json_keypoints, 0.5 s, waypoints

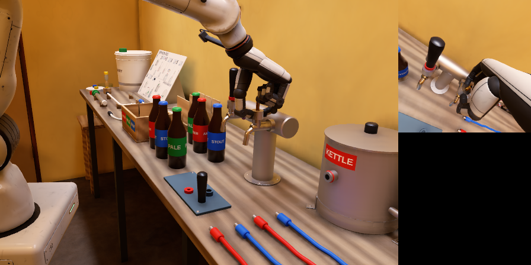R 663 176 214, 0 1 -100, 94 35 0, 13, tips 23 41 154, 25 88 156, 9 63 90, -14 60 80, -31 59 72. Base. Camera 449 -704 467, 7 95 -31, 100 -6 1
{"arm": {"points": [663.9, 174.5, 333.8, 647.9, 169.9, 213.8, 678.8, 181.4, 213.8], "thumb": [23.3, 41.3, 153.9], "index": [25.4, 87.8, 155.8], "middle": [9.3, 63.3, 89.8], "ring": [-14.4, 59.9, 79.8], "little": [-31.2, 59.3, 72.2]}, "base": [0.0, 0.0, 0.000]}

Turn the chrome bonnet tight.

{"arm": {"points": [660.9, 174.8, 332.8, 650.8, 176.3, 212.8, 670.5, 173.4, 212.7], "thumb": [25.4, 52.1, 150.0], "index": [27.0, 77.6, 151.6], "middle": [9.3, 63.5, 89.9], "ring": [-14.2, 59.5, 79.9], "little": [-30.4, 59.0, 72.5]}, "base": [-0.2, 0.0, 0.000]}
